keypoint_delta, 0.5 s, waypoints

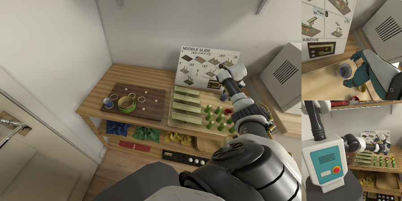R 547 552 583, -1 100 0, 88 1 48, 74, tips 15 2 125, 24 91 126, 6 92 125, -10 40 66, -21 39 60. Base. Head -29 47. Camera 1450, 1 75 66, 100 -1 0

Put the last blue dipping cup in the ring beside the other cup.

R502500500505500503497499499t500500500i500499500r500500500l500500500 B500500500
